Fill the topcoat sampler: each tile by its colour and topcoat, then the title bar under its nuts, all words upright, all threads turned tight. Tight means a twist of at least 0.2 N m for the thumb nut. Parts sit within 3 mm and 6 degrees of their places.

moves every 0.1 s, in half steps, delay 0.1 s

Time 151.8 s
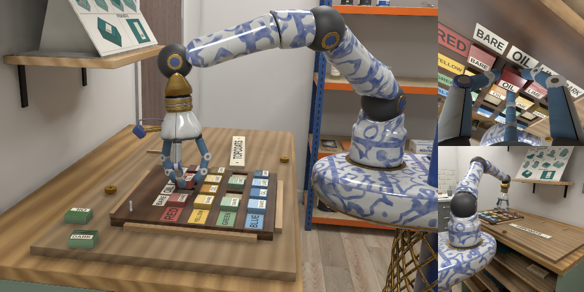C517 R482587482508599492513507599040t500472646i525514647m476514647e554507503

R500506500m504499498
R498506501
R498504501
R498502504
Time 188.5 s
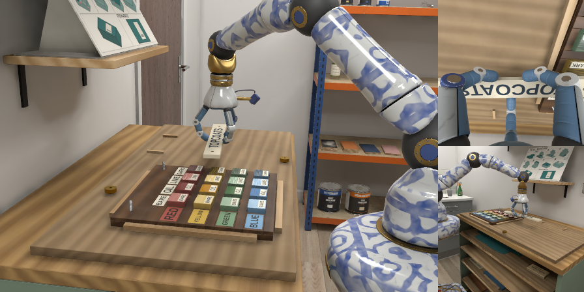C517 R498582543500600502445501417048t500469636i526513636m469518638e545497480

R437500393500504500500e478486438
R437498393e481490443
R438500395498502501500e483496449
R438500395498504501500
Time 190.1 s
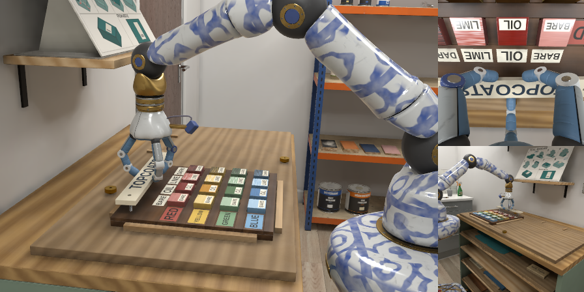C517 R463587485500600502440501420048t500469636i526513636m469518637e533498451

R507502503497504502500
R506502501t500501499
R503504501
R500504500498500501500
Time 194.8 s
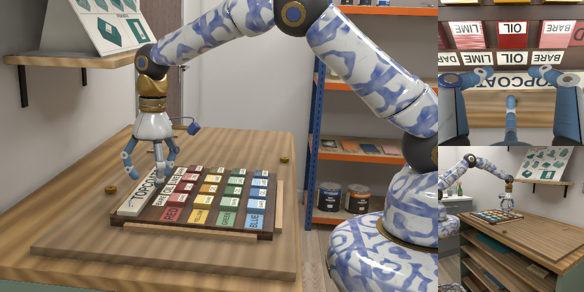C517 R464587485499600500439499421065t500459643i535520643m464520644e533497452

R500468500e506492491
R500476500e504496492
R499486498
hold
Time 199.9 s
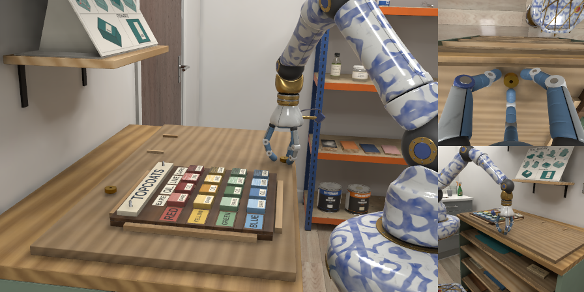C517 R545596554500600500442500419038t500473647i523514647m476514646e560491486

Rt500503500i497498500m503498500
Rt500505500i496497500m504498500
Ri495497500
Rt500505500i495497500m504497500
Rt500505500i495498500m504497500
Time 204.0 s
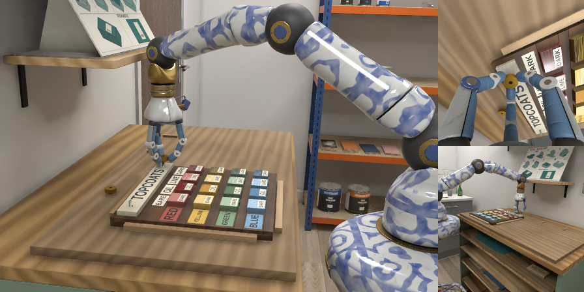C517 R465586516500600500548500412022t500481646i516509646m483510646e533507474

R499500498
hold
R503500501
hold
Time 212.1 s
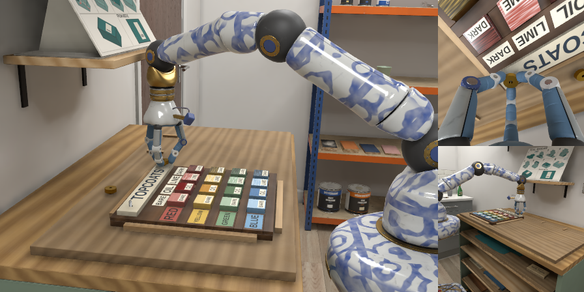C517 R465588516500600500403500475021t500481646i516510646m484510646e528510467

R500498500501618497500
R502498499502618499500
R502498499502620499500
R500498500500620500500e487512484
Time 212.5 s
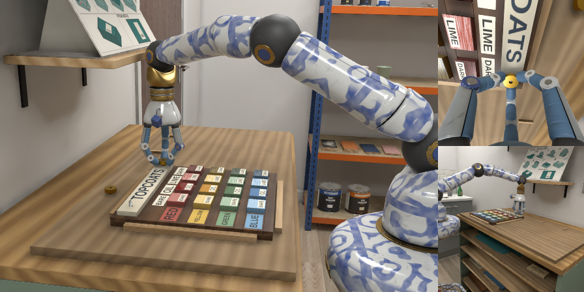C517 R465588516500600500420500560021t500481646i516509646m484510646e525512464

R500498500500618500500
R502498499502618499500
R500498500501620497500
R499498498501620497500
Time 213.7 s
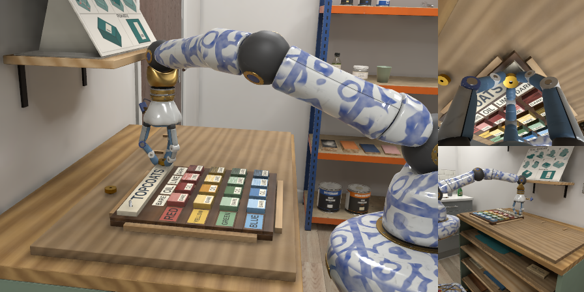C517 R465588516500600499598500519022t500481646i516510646m483510646e520519457

R500498500500490500500t500503499i496497499m503497499
R500498500500474500500t500499500i500499500m501500500
R500496500500438500500i501500500m499501500
R500496500499402503500t500498500i502500500m499501500
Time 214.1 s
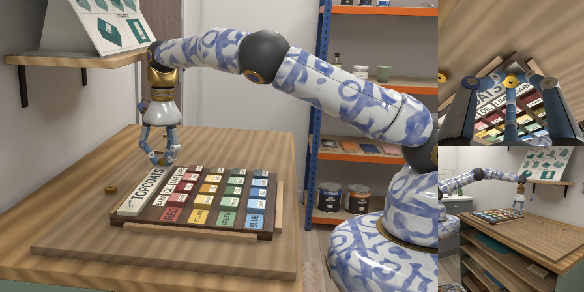C517 R465588516500600500596500527023t500481647i516511647m482509646e520519457

R500498500499384503500t500498500m498501500e507488507
R502498499498382501500t500497500i502501500m497502500
R500500500500380500500i503502500
R500500500498380501500t500498500m499501500
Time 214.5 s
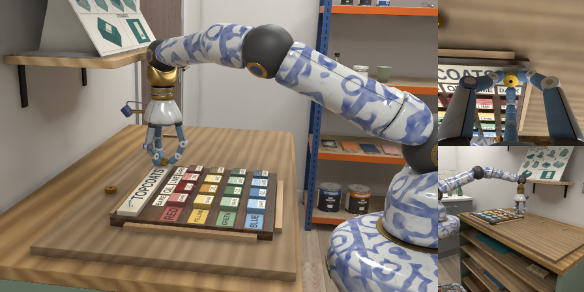C517 R465587516500600500548500588027t500478647i518511647m481511646e522516459

R502498499498382501500t500498500
R500500500499382503500i502500500e507490507
R500500500499382503500m499501500
R500500500500380500500i501500500
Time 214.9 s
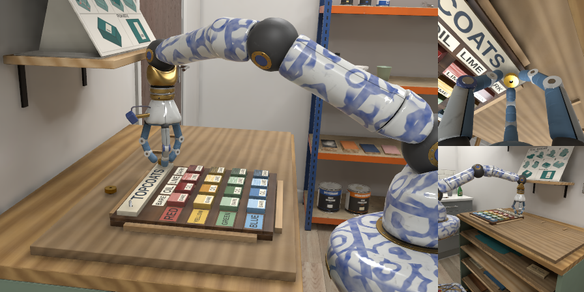C517 R465587516500600500462500592032t500476647i520512647m480512646e524513462

R500498500498380501500
R501498502498382501500
R500500500498382501500
R500500500498382501500e508494509
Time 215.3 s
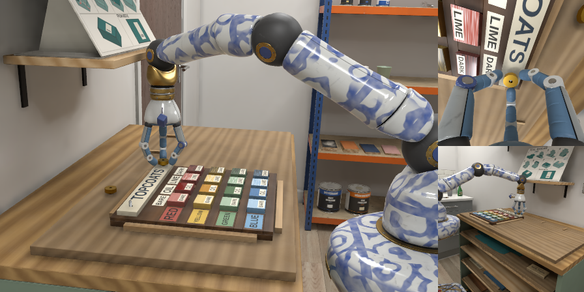C517 R465587516500600500404500528033t500475647i521512647m479513646e526511465

R500498500499382503500
R502498499499380503500
R502500499500380500500
R500500500500382500500t500503500i497499500m501499501
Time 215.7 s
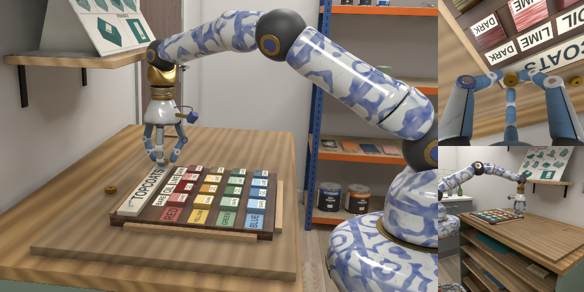C517 R465587516500600499418499443033t500475647i521512647m479513646e529509468

R500500500498382501500t500505500i496498500m503498501
R500502500498382501500t500505500i496497500
R500502500499382503500t500505500i496497500m505497500
R500500500499390503500t500501499i499499499m502499499e508496509
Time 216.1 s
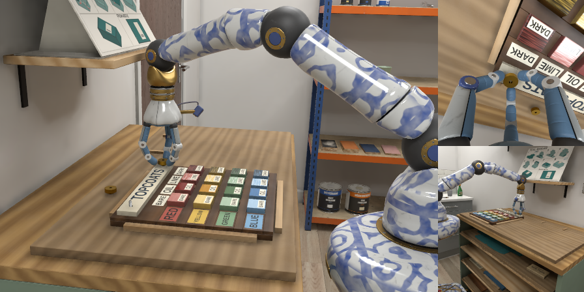C517 R465587516500600500492500400027t500479647i518511647m480511647e531508472

Rt500504498i495498497m505497497
R500500500500500500500t500506496i491495495m508495495
R500500500500558500500t500507497i492495496
R500500500502598499500m507496497
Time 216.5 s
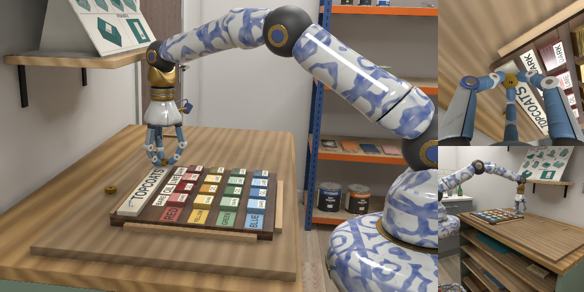C517 R465588516500600500536500407022t500481646i517510646m484510646e532508473

R500498500501616497500t500505499i493496497m505496498
R500498500501620497500t500506498m506495497
R500500500502620499500i492496497
R500500500502618499500
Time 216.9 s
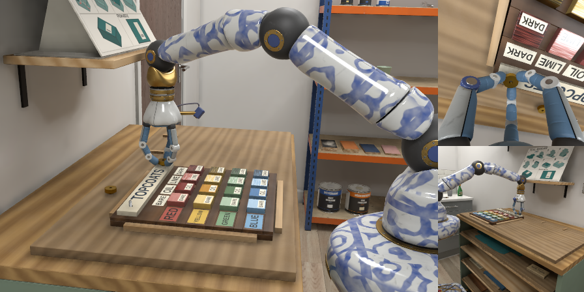C517 R465588516500600500458500409022t500481646i517509646m484510646e530509470

R500498500500618500500i492495496m505494497
R500498500500620500500e487508480
R500500500501620497500
R500500500501618497500
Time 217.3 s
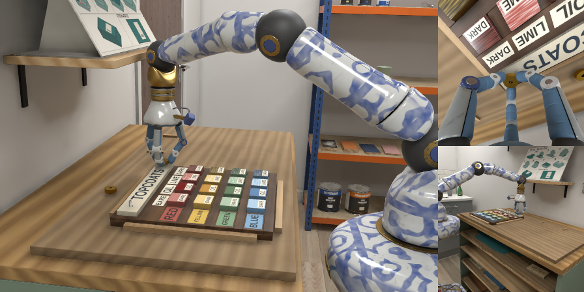C517 R465588516500600499403499475021t500481646i517509646m484510645e528510467

R502498499502618499500
R502498499502620499500
R500498500502620499500
R501498502500618500500
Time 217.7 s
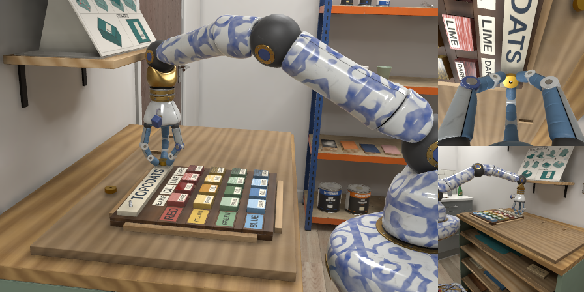C517 R465588516500600500420500560021t500481646i516509646m484510646e525512463

R503498501500618500500e485514484
R502498499501620497500
R500498500501620497500
R502498499502618499500
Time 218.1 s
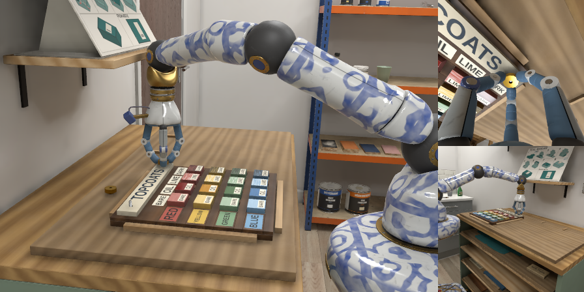C517 R465588516500600500496500600021t500481646i516509646m484510646e523515460

R502498499502618499500
R500498500502620499500
R500498500502620499500
R499498498502610499500
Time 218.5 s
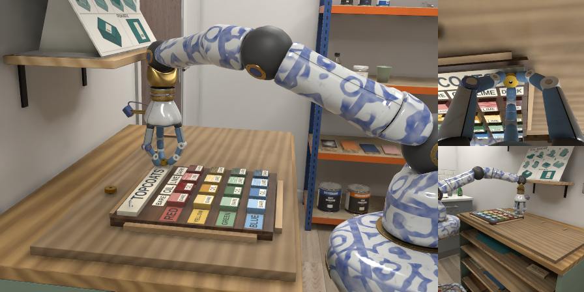C517 R465588516500600500575500566021t500481646i516509646m484510646e521517458

R500498500500570500500e493512493
Rm504494498
R499498498500504500500t500505498i494496498m503495499
Rt500504498i495497498m502496499
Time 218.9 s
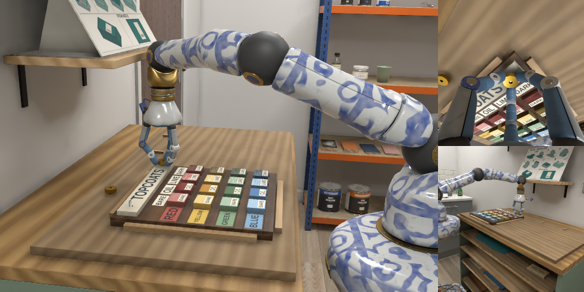C517 R465588516500600500598500519022t500481646i516509646m484510646e520519457

hold
R500498500500498500500i496497498
R500500500500490500500t500501499i498499499m501499499
R500500500500474500500t500499500i501500500m499500500
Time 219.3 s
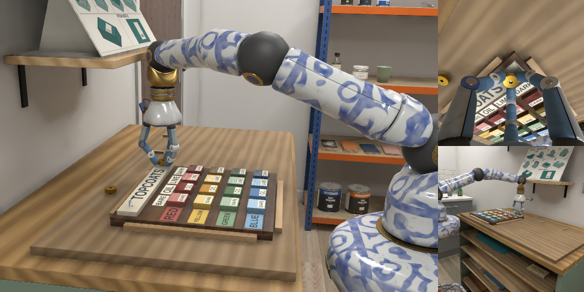C517 R465588516500600500598500520022t500481646i517509646m483510646e520519457

R500498500500438500500i501500500m499501500
R500496500498402501500t500498500i502500500m498501500
R500498500498384501500t500497500i502501500m498502500
R501498502499382503500t500497500i503502500m497502500
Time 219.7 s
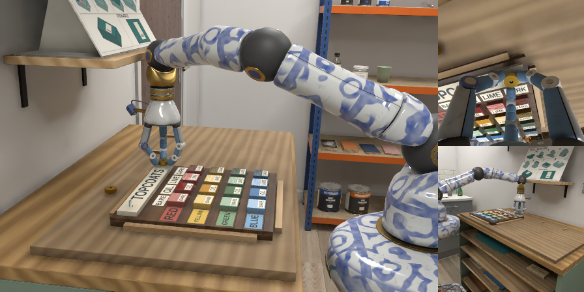C517 R465587516500600500574500568026t500479646i518510646m481511646e521518458

R500498500499382503500e507488507
R502500499498380501500t500498500
R502500499500380500500i501501500
R501500502498382501500
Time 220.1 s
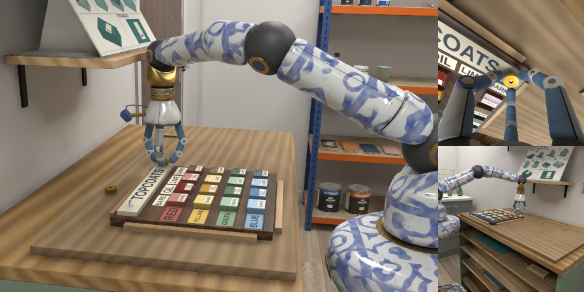C517 R465587516500600500494500600032t500476646i521512646m479512646e523515460

R500500500498382501500
R500500500499382503500i501500500e508488509
R500498500499380503500
R500498500500380500500
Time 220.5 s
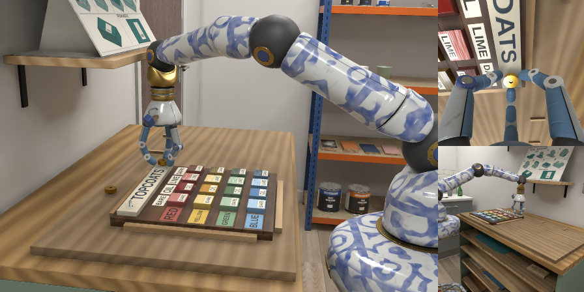C517 R465587516500600500419500558033t500476646i521512646m479512646e525512463

R500500500500382500500
R500500500498382501500
R500498500498382501500
R501498502498382501500e508496512
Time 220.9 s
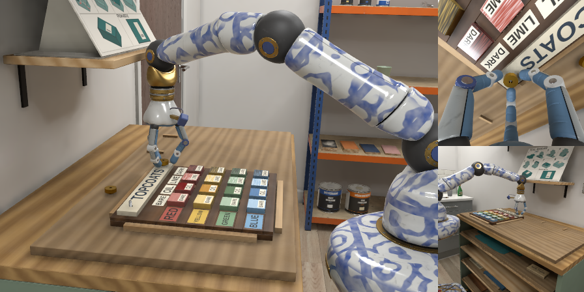C517 R465587516500600500404500473033t500476646i522512646m479512646e527510467

R502500499498380501500
R501502497498380501500t500502500i498499500m502499500
R500500500499382503500t500504500i496498500m504498500
R500500500499382503500
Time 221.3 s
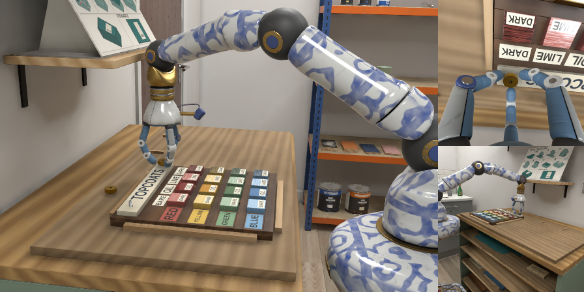C517 R465587516500600499460500408032t500476646i521512646m480512646e529509470

R500502500499380503500t500504500i496498500m504497500
R500502500500390500500t500504500i496498500m504498500
R500500500500440500500t500501500i498499499m502498499
R500500500500500500500t500504498i494496497m506497497
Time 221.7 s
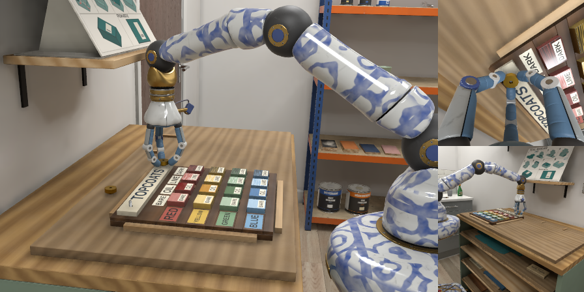C517 R465588516500600500539500408024t500480647i517510647m483510647e532508474

R500500500500558500500i493496496m507496496e493502486
R500500500502600499500i495497497m505497497
R500498500502618499500i494498498
R500498500500620500500i493498497m505496497
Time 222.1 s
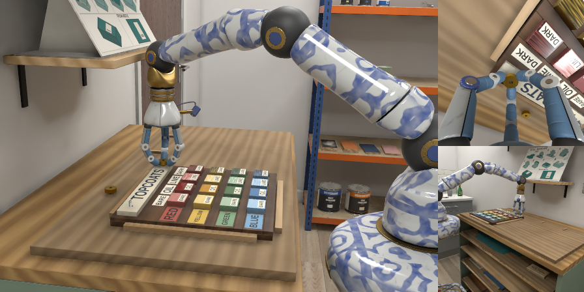C517 R465588516500600500490500400022t500481646i517509646m484510646e531508472

R500498500500618500500t500505498i492498497m506495497
R500498500501618497500
R500498500501620497500i492497497
R500498500502620499500m507495497e487508480
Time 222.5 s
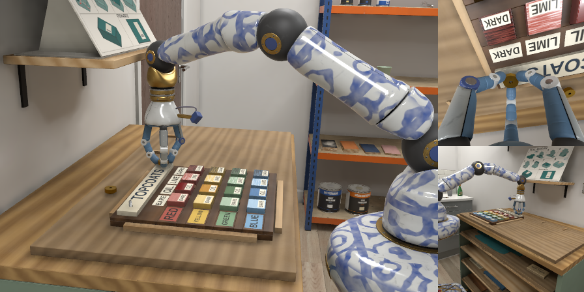C517 R465588516500600500417500445022t500481646i517509646m484510646e529509469

R500498500502618499500m506495497
R500498500502618499500
R501498502500618500500
R501498502500620500500
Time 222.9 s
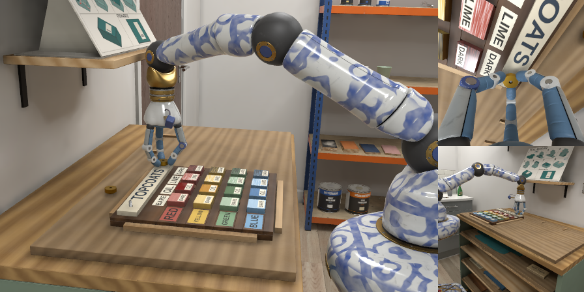C517 R465588516500600500405500530022t500481646i517509646m484509646e526511465

R500498500501620497500e488516482
R500498500501618497500
R500498500502618499500i492498497m506494497
R502498499502620499500
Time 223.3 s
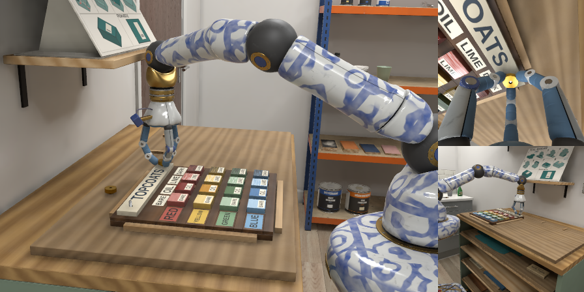C517 R465588516500600500463500593022t500481646i517509646m484509646e524514462

R502498499502620499500
R500498500500618500500
R502498499500618500500e487516487
R502498499501620497500
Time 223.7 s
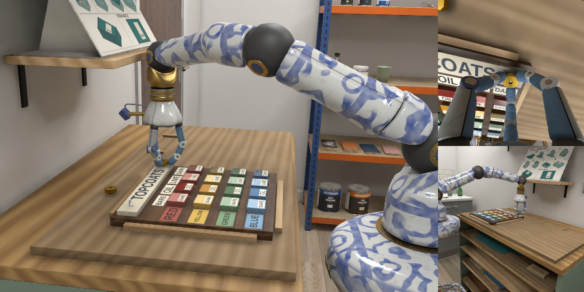C517 R465588516500600499549501587022t500481646i516509646m483509646e522516460

R500498500501620497500
R500498500502610499500
R500498500502570499500
R500498500500526500500
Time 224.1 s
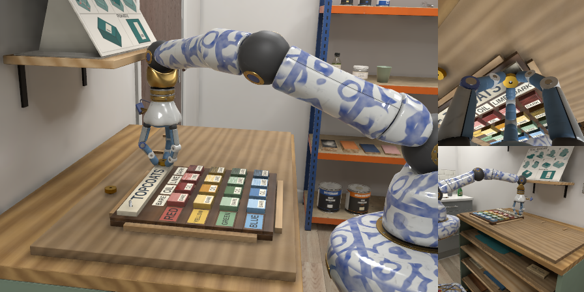C517 R465588516500600500597500523022t500481646i516509646m483509646e520519457

Rt500504498i494498497m506496496
Rt500503499i495499498m505496497
hold
hold
R501496497
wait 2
